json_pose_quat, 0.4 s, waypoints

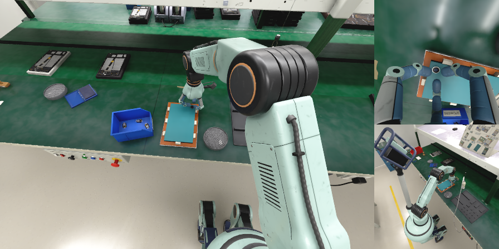R 534 230 43, 0 0 -100, -97 26 0, 22, tips 0 -19 133, 16 9 133, -16 10 133. Base. Head 5 58. Camera 50 216 636, 53 5 -85, 9 -100 0
{"arm": {"position": [0.534, 0.230, 0.043], "rotation": [0.002, -0.608, 0.794, 0.000], "gripper": 0.022, "thumb": [0.000, -0.019, 0.133], "index": [0.016, 0.009, 0.133], "middle": [-0.016, 0.010, 0.133]}, "base": [0.000, 0.000, 0.000], "head": [0.086, 1.012]}

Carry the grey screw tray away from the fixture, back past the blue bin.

{"arm": {"rotation": [0.004, -0.608, 0.794, 0.000], "gripper": 0.142, "thumb": [0.000, -0.080, 0.147], "index": [0.071, 0.041, 0.147], "middle": [-0.071, 0.041, 0.146]}}
